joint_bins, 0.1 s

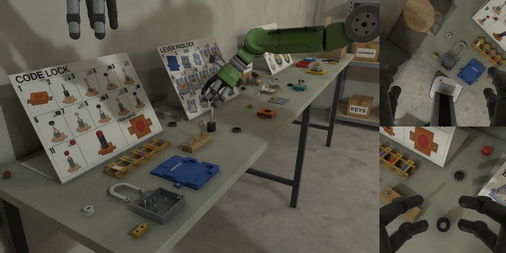R joints 15 -34 82 36 40 -58 65, 579 -247 112, 62 16 -77, 26 -97 1, 46, tips 18 -34 137, 18 28 130, -18 28 130, -18 -28 130. L joints 8 55 44 15 119 149 -141, 671 279 403, 0 0 -100, 31 -95 0, 126, tips 18 74 147, 18 -74 147, -18 -74 147, -18 74 147. Torso joints 839. Base. Camera 383 802 455, 22 -90 -38, -97 -23 0

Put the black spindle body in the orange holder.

127 127 128 129 126 131 130 81 128 129 127 128 128 128 128 128 128 128 128 128 128 128 128 128 128 128 128 255 128 128 128 128 128 128 128 128 128 128 128 128 128 128 128 128
